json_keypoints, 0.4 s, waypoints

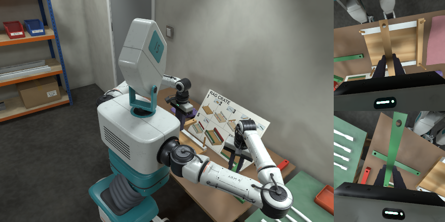R 335 -322 130, 4 2 -100, -16 99 1, 24. L 369 49 154, 0 0 -100, 14 99 0, 24. Base. Camera -429 -597 941, 61 57 -56, 70 -71 4
{"right": {"points": [330.6, -324.2, 249.9, 338.6, -343.6, 129.7, 331.5, -300.2, 130.2]}, "left": {"points": [369.6, 48.4, 274.3, 372.5, 70.5, 154.3, 366.1, 27.0, 154.2]}, "base": [0.0, 0.0, 0.000]}

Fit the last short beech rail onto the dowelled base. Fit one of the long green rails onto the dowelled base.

{"right": {"points": [330.5, -299.7, 248.4, 333.7, -315.3, 128.4, 327.5, -283.9, 128.5]}, "left": {"points": [348.1, -58.5, 249.6, 350.5, -43.2, 129.5, 345.8, -74.9, 129.7]}, "base": [0.1, 0.0, 0.000]}
